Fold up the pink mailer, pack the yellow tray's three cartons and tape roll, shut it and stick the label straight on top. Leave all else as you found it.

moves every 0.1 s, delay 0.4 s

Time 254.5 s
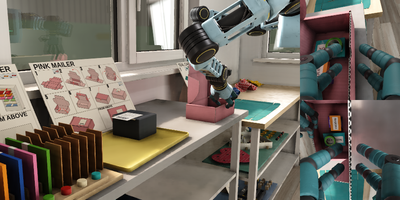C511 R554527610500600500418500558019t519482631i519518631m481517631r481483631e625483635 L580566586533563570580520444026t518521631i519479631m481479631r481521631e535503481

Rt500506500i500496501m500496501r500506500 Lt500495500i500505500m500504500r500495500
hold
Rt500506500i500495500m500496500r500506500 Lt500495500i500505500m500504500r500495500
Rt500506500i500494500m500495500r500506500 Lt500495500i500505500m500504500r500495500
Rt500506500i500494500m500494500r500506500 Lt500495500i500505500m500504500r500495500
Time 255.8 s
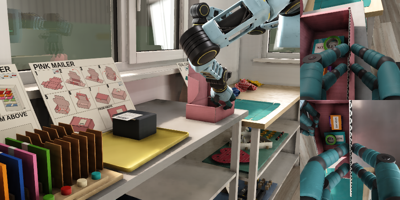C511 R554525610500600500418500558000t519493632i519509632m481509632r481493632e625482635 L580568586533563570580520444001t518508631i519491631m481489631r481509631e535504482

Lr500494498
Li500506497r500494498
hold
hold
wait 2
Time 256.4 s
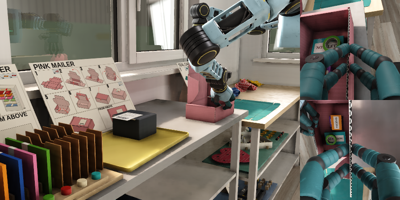C511 R554525610500600500418500558000t519494630i519507631m481507631r481494631e625482635 L580568586533563570580520444000t518506631i519493631m481491631r481506631e535504482

L501500499
Lt500497499i500505498
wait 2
R502501499506500509500 L501501499t500497498
R503502498512500518500e520500511 L501502499
R505503497517500524500
R506504496518500526500 Lt500498499
R506506496518500526500 Li500504498
R506508496518500526500t499514493m500475485r500522487
R507511495518500526500
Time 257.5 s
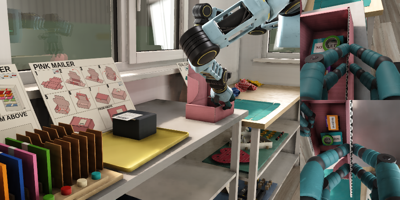C511 R554525610492600506419490558000t519495630i519508631m481508631r481495631e628482636 L580568586533563570580520444000t518506631i519493631m481490631r481506631e536504482

R507514495517500525500
R506517496515500522500
R505521497512500518500
R503524498508499511500e507513498
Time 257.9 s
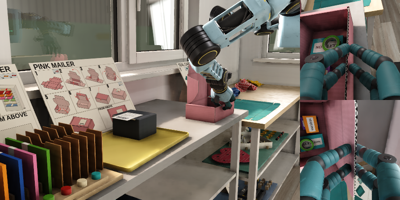C511 R555526609463589527427454551000t519496629i519509631m481509631r481496630e636483640 L580568586533563570580520444000t518506631i519493631m481490631r481505631e536504482

R502526498504499505500e503510497 Lt500498499
R501522499
R501514500500500500500
Rt500512493i500472485m500472485r500520487
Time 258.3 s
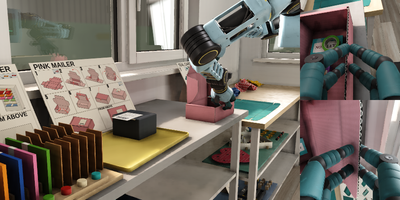C511 R557528608441569542444428540000t518500628i519512632m481512632r481500628e642488640 L580568586533563570580521444000t518506631i519493631m481489631r481505630e536504482

hold
hold
R503510498t500510494i500479490m500479490r500516490 Lt500498499
R505516496t500503498i500493497m500493497r500506497
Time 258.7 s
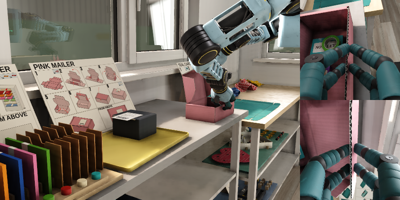C511 R557534608437564544448423537000t518498629i519511632m481512632r481498629e643491640 L580569586533563570580520444000t518506631i519493631m481489631r481505630e536504482

R506521496t500499500i500501500m500501500r500499500
R504521497t500498500i500503500m500503500r500498500 Li500503498
R503520498t500497499i500504500m500504500r500497499
R502519499t500484499i500513499m500512499r500483499
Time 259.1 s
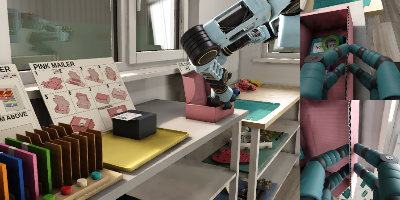C511 R557534608436563544448422537000t518497629i519512632m481512632r481498629e643491640 L580568586533563570580520444000t518506631i519493631m481489631r481505630e536504482

R501514499t500481499i500512498m500511498r500481499
Rt500485500i500510498m500509498
Rt500496501m500505499r500494501
Rm500501500r500500501
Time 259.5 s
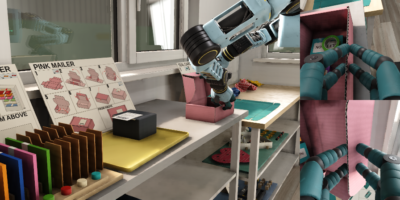C511 R559540606437563544448423537010t518492630i519518632m481519632r481493631e644494639 L580568586533563570580520444000t518506631i519493631m481489631r481505630e536504482

Rt500502501i500499500m500499500
Rm500497500
Ri500497501m500496500
Ri500496501m500495500
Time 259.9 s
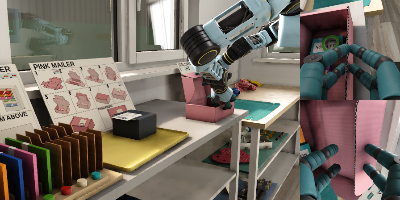C511 R559543606437564544448423537040t518475630i519531630m481531630r481475630e644495638 L580568586533563570580520444000t518506630i519493630m481489631r481505630e536504482

Ri500495501m500494501
Ri500495500
Ri500495500m500494500
Ri500495500
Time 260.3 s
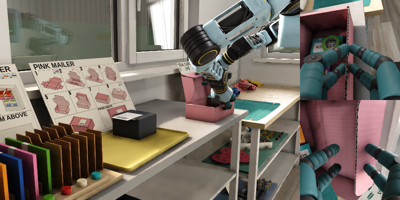C511 R559543606437564544448423537038t518477631i519531630m481531630r481477631e644495638 L580568586533563570580520444000t518506630i519493630m481489631r481505630e536504482

Rm500495500
Rm500495500
hold
Ri500497500
